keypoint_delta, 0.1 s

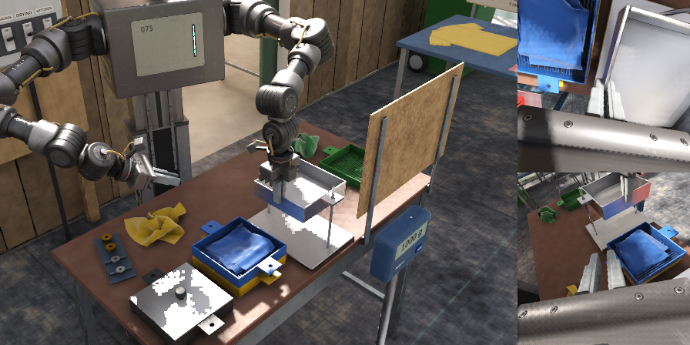R -216 799 1174, 81 47 35, 40 0 -92, 12. L 62 872 1196, 0 100 0, 70 0 72, 4. Base. Camera 1049, 0 55 83, 100 -1 0

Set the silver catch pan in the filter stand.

R500500500499499501499499501 L498520499500500500506501507 B500500500
